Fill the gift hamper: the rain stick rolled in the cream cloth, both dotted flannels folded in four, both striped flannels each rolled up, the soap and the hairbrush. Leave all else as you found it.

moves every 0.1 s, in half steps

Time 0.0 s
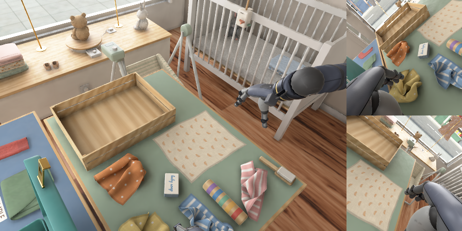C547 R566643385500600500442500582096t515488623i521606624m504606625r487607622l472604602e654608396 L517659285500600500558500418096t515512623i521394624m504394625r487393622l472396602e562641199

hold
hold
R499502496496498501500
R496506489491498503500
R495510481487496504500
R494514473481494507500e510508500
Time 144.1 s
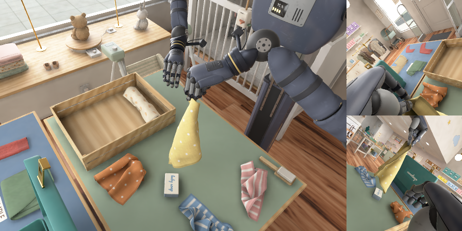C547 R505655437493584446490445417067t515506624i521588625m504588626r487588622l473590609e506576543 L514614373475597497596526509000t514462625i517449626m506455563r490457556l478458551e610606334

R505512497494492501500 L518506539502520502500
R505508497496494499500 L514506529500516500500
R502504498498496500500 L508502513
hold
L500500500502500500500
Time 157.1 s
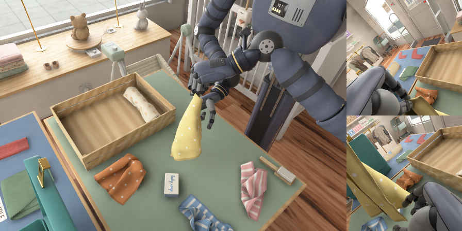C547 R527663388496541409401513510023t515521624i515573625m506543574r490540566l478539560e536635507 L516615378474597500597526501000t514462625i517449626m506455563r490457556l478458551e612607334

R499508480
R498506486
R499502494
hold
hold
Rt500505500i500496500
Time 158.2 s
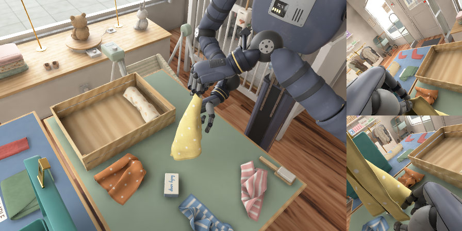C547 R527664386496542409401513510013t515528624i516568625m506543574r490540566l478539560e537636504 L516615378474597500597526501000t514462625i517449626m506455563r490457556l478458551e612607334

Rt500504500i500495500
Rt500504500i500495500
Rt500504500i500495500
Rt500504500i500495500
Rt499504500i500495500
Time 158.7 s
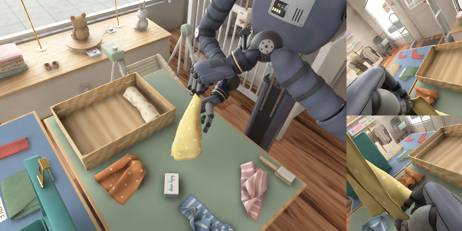C547 R527664386496542409401513510003t516534624i516560626m506543574r490540566l478539560e537636504 L516615378474597500597526501000t514462625i517449626m506455563r490457556l478458551e612607334

Rt499504500i500495500
Rt500504500i501494500
Rt500505500i501494500
Rt500505500i500495500
Rt500505500i501494499
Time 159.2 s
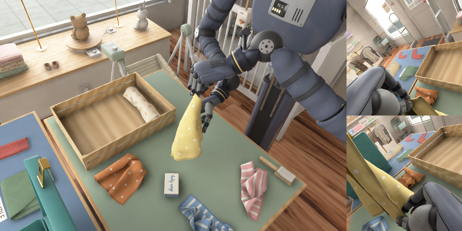C547 R527664386496542409401513510000t515539625i516554626m506543574r490540566l478539560e537636504 L516615378474597500597526501000t514462625i517449626m506455563r490457556l478458551e612607334

Rt500507499i501493498
Rt500507499
Rt501507498
Rt501513495i502487495m500500498r500500498l500500498
Rt502520492i503480492m501500497r500500497l501500497
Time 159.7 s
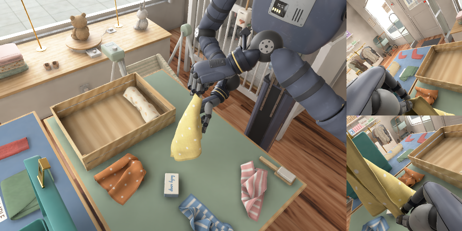C547 R527664386496542409401513510000t515540625i516553626m506543574r490540566l478539559e537636504 L516615378474597500597526501000t514462625i517449626m506455563r490457556l478458551e612607334

Rt502521492i504479492m501500497r500500497
Rm500500497r500500497l501501497
Rm500500497r500500497
Rm500500497r500500497l500500498
Rm500500497r500500497l500500498
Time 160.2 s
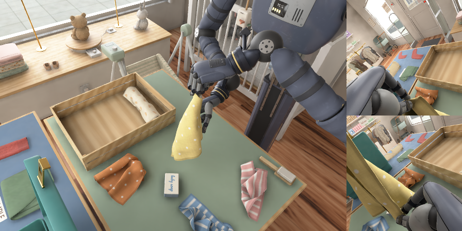C547 R527664386496542409401513510000t515539625i516552626m506543568r490540561l479540555e537636504 L516615378474597500597526501000t514462625i517449626m506455563r490457556l478458551e612607334

Rm500500497l500500498
Rm500500497r500501497l500501498
Rm500500497l500501498
Rm500501498
R498500502502498500500r500501499l500501499 L500500498
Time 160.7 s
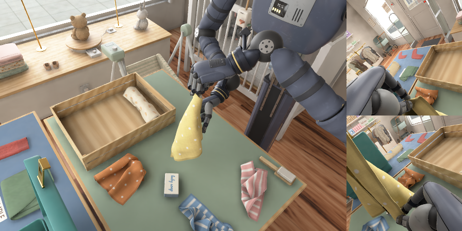C547 R527664386496542409401513510000t515539625i516552626m506544564r490541557l478541552e537636504 L516615378474597500597526501000t514462625i517449626m506455563r490457556l478458551e612607334

R495498503504494503500m500501499 L501500496
R489494504507490507500m500501499r500502499 L502500490
R483492507511486510500 L502500486500500498500
R478490511514482512500 L503500482e508486487
R476488512516480515500r499501500 L503500480498500498500e510486487
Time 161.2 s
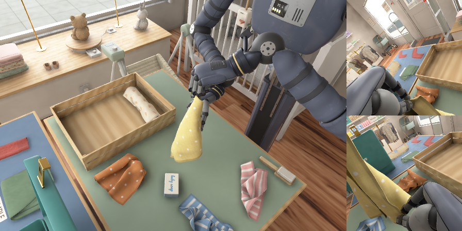C547 R524663387502548413400506501000t515539625i516552626m506545563r490543556l478542551e530633506 L517615375475597500597525501000t514462625i517449626m506455563r490457556l478458551e614606332

R473486514518478515500 L506500479
R471484514518478515500 L508502477500500498500
R471482516518478515500 L508506477
R471480516516478515500 L510508475500500498500
R469480517518478515500e441452515 L510510473
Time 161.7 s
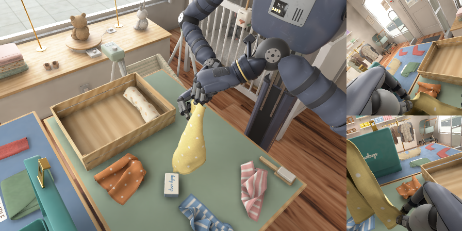C547 R517659391511562423402493481000t515539625i516552626m506545563r490543556l478542551e516623511 L519617369476597500597524501000t514462625i517449626m506455563r490457556l478458551e618604330

R469476515518478515500 L510510475500502498500
R467472513518478515500 L512514476
R467472513516478515500 L512518478500500498500
R470468511516476515500 L512520478499498496500
R470466511518478515500 L511522480
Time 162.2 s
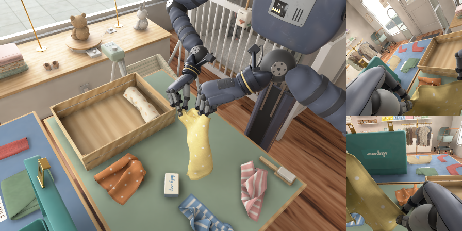C547 R509653396515575436410484460000t515539625i516552626m506545563r490543556l478542551e502610513 L522621363478598500598522501000t514462625i517449626m506455563r490457556l478458551e625603328

R470464507518478515500 L509524483
R473466506518478515500 L509524485500502498500
R473464502516478515500 L506522487
R476466500516478515500 L506524489500500498500
R478466498518478515500 L503524492
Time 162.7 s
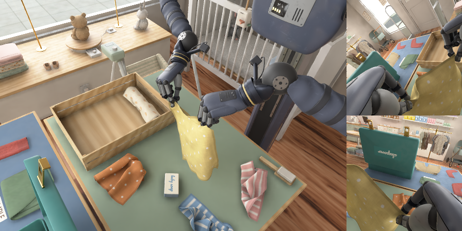C547 R501644397515586452423480440000t515539625i516552626m506545563r490543556l478542551e493597513 L524627359480598500598520500000t514462625i517449626m506455563r490457556l478458551e629604328

R478466498518476515500 L501522492500500498500
R480468497518476515500e472452485 L499520494
R481470495518478515500e474456484 L499518496498500498500
R485472493516480515500e479464482 L498518498498500498500
R487476494514480514500 L498514498500500498500
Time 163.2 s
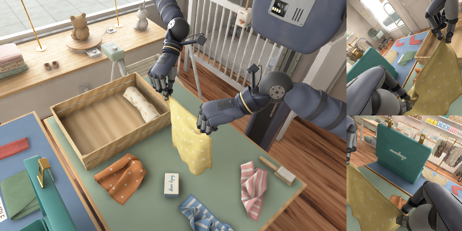C547 R496636397510594469439481423000t515539625i516552626m506545563r490543556l478542551e486585509 L524633357482598499598518500000t514462625i517449626m506455563r490457556l478458551e630605329

R491482494512484512500 L498510498
R493486495509488508500 L496506499
R496490497507492505500 L498504500
hold
R500498500500500500500
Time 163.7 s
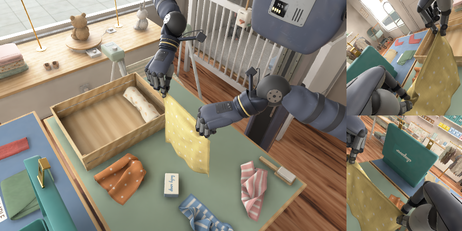C547 R494633396506597477449483416000t514540625i517551626m506545563r490543556l478542551e484581506 L523634357482598500598518500000t514462625i517449626m506455563r490457556l478458551e630606329

hold
L500500500500500498500
hold
hold
hold
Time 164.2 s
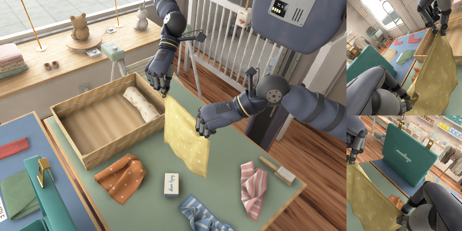C547 R494633396507597477449483416000t514540625i517551626m506545563r490543556l478542551e484582506 L523634357483599500599517500000t514462625i517449626m506455563r490457556l478458551e630606329

hold
hold
hold
hold
hold
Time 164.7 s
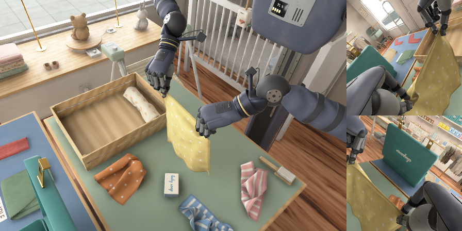C547 R494633396507597477449483416000t514540625i517551626m506545563r490543556l478542551e484582506 L523634357483599500599517500000t514462625i517449626m506455563r490457556l478458551e630606329

hold
hold
hold
hold
hold
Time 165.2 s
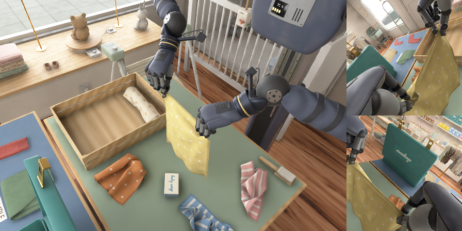C547 R494633396507597477449483416000t514540625i517551626m506545563r490543556l478542551e484582506 L523634357483599500599517500000t514462625i517449626m506455563r490457556l478458551e630606329

hold
hold
hold
hold
hold
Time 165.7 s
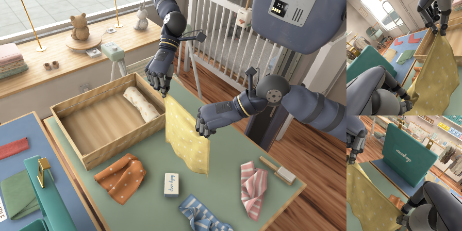C547 R494633396507597477449483416000t514540625i517551626m506545563r490543556l478542551e484582506 L523634357483599500599517500000t514462625i517449626m506455563r490457556l478458551e630606329

hold
hold
hold
hold
hold
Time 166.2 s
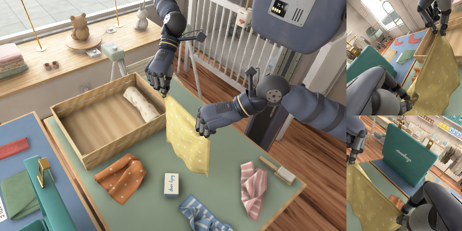C547 R494633396507597477449483416000t514540625i517551626m506545563r490543556l478542551e484582506 L523634357483599500599517500000t514462625i517449626m506455563r490457556l478458551e630606329

hold
hold
R500506502 L500510500
R500514502 L500520502
R500520502 L501532504
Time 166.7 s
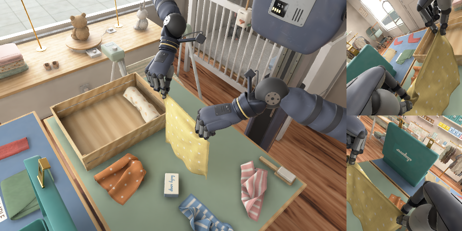C547 R494635396507597477449483416000t514540625i517551626m506545563r490543556l478542551e484582507 L523637357483599500599517500000t514462625i517449626m506455563r490457556l478458551e630607330

R499524504 L502538502
R501528506 L502544502
R503530507 L503542505
R505528505 L505536507
R507524507 L509530506500500502500
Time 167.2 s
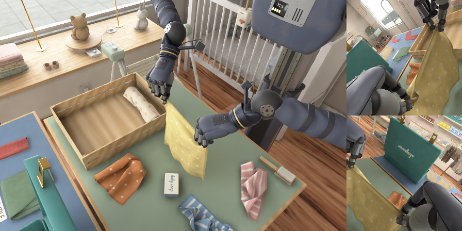C547 R495642398507597477449483416000t514540625i517551626m506545563r490543556l478542551e486585507 L524647358483599500599517500000t514462625i517449626m506455563r490457556l478458551e632611333

R516520515495500503500 L518524513499500506500
R529518523493502505500 L529520519499500508500
R538518529491502505500 L537516524500500510500
R541518531491502505500 L540512527500500510500
R540518531491502505500e520514528 L538514527500500510500
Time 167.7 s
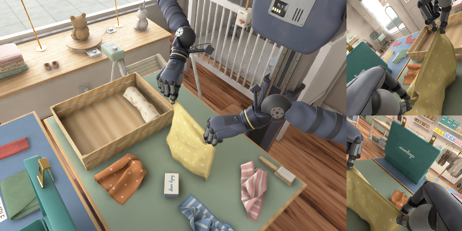C547 R503647404503595470448476418000t514540625i517551626m506545563r490543556l478542551e490590514 L532652364475597500597525500000t514462625i517449626m506455563r490457556l478458551e642614336

R536516528491502505500 L535514524500500510500
R534516526493502505500 L533516524501500508500
R534518526493502505500 L533514524499500508500e540506515
R534518526493502503500 L535514524499500508500
R534518526493500503500 L535516524501500508500
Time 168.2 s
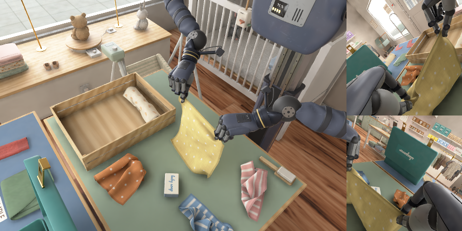C547 R511651410499593464448469421000t514540625i517551626m506545563r490543556l478542551e495594520 L540656370468595500595532500000t514462625i517449626m506455563r490457556l478458551e653616341

R534518526493500503500 L533516524501500506500
R532520526495502503500 L531518521499500506500
R533522524495502503500 L531520521499500506500
R533524524493500503500 L531520521501500508500
R532524526493500503500e518510513 L533522522501500508500
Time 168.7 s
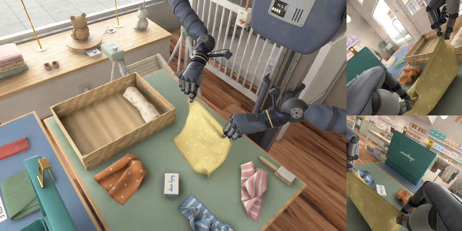C547 R520657417495591458449462423000t514540625i517551626m506545563r490543556l478542551e501598525 L548661376461592500592539500000t514462625i517449626m506455563r490457556l478458551e664618348

R530524525495502503500 L533522524499500506500
R531524523495502503500 L531524523499500504500
R531526523 L529524521499500504500
R531526521498500502500 L527526521
R529528521 L527524521
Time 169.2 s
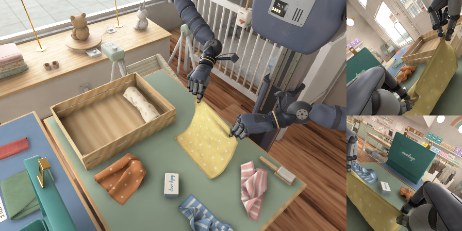C547 R528664423493589456449459425000t514540625i517551626m506545563r490543556l478542551e506602528 L556667382458591499591542500000t514462625i517449626m506455563r490457556l478458551e673620358

R527528521 L527524519
R527528521 L527526519
R527530521 L525528518
R527530521 L525530518
R523530518 L523526518
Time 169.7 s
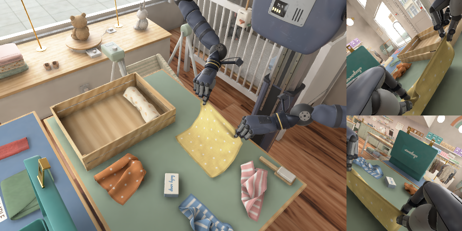C547 R535671428493589456449458425000t514540625i517551626m506545563r490543556l478542551e511605530 L562674387458591499591542500000t514462625i517449626m506455563r490457556l478458551e680620366

R522526516 L520524515
R516520511 L514520510
R511514508 L511514508
R503508505 L507508505
hold
